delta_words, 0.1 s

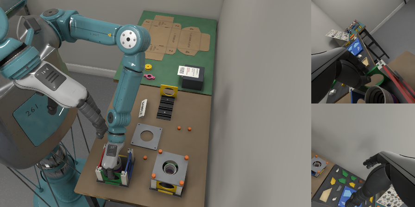R -146 405 298, 0 100 0, 92 0 -38, 96, tips 15 -12 123, 21 106 124, 4 106 125. L -144 897 412, -2 99 -14, 13 14 98, 4, tips 15 -36 124, 21 -54 126, 4 -55 125. Base. Camera 997, 2 76 65, 100 -3 0

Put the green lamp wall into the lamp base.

R right 0 L right 0 open 5t500503500i500497500m500498500
